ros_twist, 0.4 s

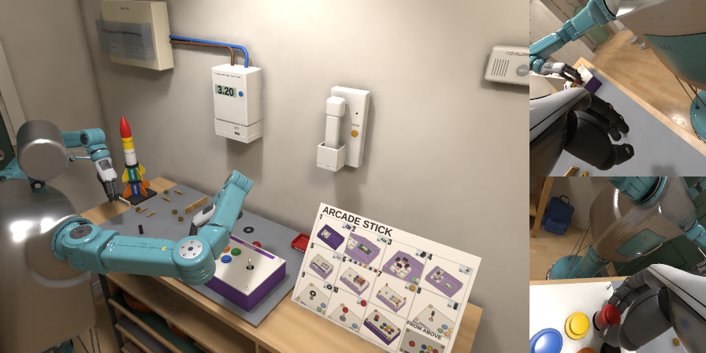R 423 -368 110, 0 0 -100, -61 79 0, 27, tips 15 26 124, 24 68 125, 7 66 125. L 387 76 143, 0 0 -100, 18 98 0, 15, tips 15 -32 124, 24 -62 125, 6 -61 125. Base. Camera -238 -1089 842, 71 53 -46, 59 -80 -1

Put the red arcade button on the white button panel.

right_twist: {linear: {x: 0.001, y: 0.002, z: -0.036}, angular: {x: 0.00, y: 0.00, z: 0.00}}
right_gripper: {position: 0.012}
right_thumb: {thumb_x: 0.000, thumb_y: 0.000, thumb_z: 0.000}
right_index: {index_x: 0.000, index_y: 0.000, index_z: 0.000}
right_middle: {middle_x: -0.002, middle_y: -0.002, middle_z: -0.002}
left_twist: {linear: {x: 0.000, y: 0.000, z: 0.000}, angular: {x: 0.00, y: 0.00, z: 0.00}}
left_gripper: {position: 0.015}
left_thumb: {thumb_x: 0.000, thumb_y: 0.000, thumb_z: 0.000}
left_index: {index_x: 0.000, index_y: 0.000, index_z: 0.000}
left_middle: {middle_x: 0.000, middle_y: 0.000, middle_z: 0.000}
cmd_vel: {linear: {x: 0.000, y: 0.000}, angular: {z: 0.000}}
